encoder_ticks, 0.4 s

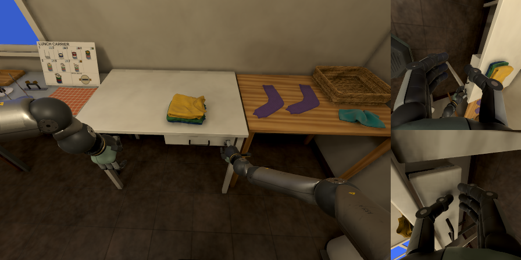R joints 48 25 -99 57 19 -24 -96, 733 -152 730, 85 16 -49, -49 -7 -87, 9, tips 0 -14 146, 23 12 146, 0 13 146, -23 13 147. L joints 105 66 -115 131 -67 -24 -29, 489 298 979, 41 1 -91, 91 1 41, 32, tips 0 25 145, 23 -23 146, 0 -24 147, -23 -23 147. Torso joints 782. Base. Head 2 47. Camera 134 4 1508, 68 2 -73, 3 -100 0
2594,2331,919,2699,2260,1778,956,9,0,-14,146,23,12,146,0,13,146,-23,13,147,3247,2800,744,3534,1290,1775,1718,32,0,25,145,23,-23,146,0,-24,147,-23,-23,147,782,0,0,2048,2068,2582

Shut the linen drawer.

2597,2313,925,2660,2246,1798,965,13,0,-17,146,23,12,147,0,13,146,-23,13,147,3246,2798,744,3530,1292,1777,1716,32,0,26,145,23,-23,146,0,-24,147,-23,-24,147,782,0,0,2048,2068,2582
